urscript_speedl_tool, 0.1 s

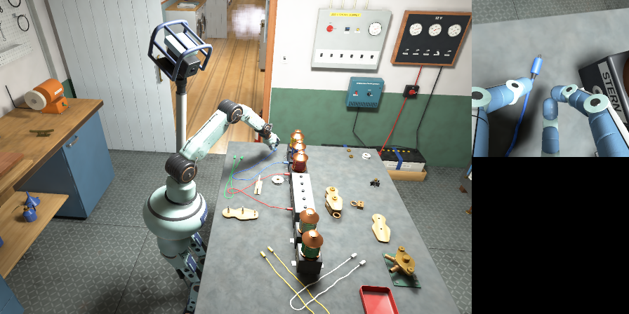R 268 1120 1766, 41 79 46, 69 6 -72, 18, tips 0 -32 147, 8 5 147, -9 5 147. Base. Camera 1196, 1 57 82, 100 -1 0

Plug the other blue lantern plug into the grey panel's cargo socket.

speedl(in_tool([0.005, -0.042, 0.040, -0.16, -0.03, -0.25]), a=5)
rq_move(222)
set_thumb([0.000, 0.000, 0.000])
set_index([0.000, 0.000, 0.000])
set_middle([0.000, 0.000, 0.000])
set_base([0.000, 0.000, 0.00])
